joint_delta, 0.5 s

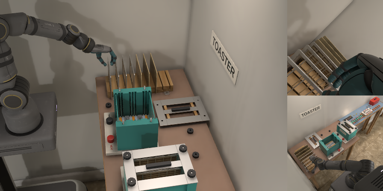R joints 1 -9 37 130 -56 28 82, 422 190 160, 21 -1 -98, 98 1 20, 16, tips 13 25 104, 18 53 105, 4 53 105. Torso joints 530. Base. Camera 368 -1020 1009, 13 75 -65, 99 -17 0

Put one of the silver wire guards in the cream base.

R513540539512395506620499t500501499i500500500m499499499 B500500500
